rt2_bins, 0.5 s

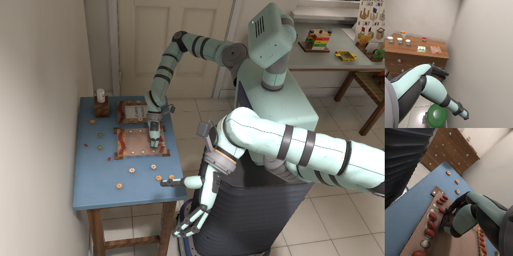R 380 -157 5, 0 0 -100, 15 99 0, 0, tips 15 30 91, 16 48 92, 6 37 62. L 425 411 479, 83 -2 -55, 16 -95 28, 81, tips 13 10 103, 18 -89 104, 3 -89 105. Base. Camera 512 722 1023, -22 -67 -71, -98 17 13

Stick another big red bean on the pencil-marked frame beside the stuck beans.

0 123 128 128 128 128 128 255 128 129 127 128 126 127 128 128 127 128 128 128 128 128 128 0 128 128 128 128 128 128 128 128 128 128 128 128
